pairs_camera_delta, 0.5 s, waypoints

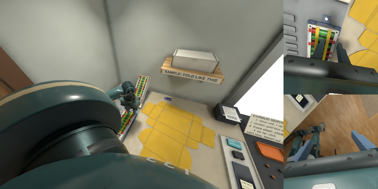R 455 291 -10, 0 75 66, 68 48 -55, 110. L -69 121 639, 0 74 68, 93 25 -28, 35. Base. Head 47 41. Camera 578, 0 -75 -66

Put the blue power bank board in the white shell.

R: position x=+0 y=+0 z=+0 | L: position x=+188 y=-38 z=+71 rotation rx=+16.9 ry=+4.3 rz=-5.2 grip=+18 | head pan=-0.1 tilt=+0.0
